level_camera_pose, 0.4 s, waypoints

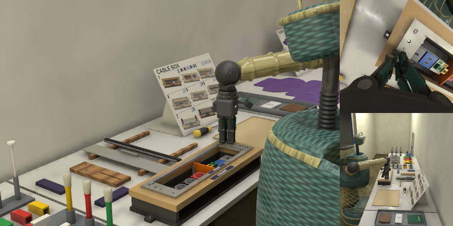R 187 604 1607, 1 100 0, -40 0 -92, 7. Base. Camera 698, -1 30 95, 100 2 0
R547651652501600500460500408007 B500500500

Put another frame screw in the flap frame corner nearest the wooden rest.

R545651651501600499406500466000
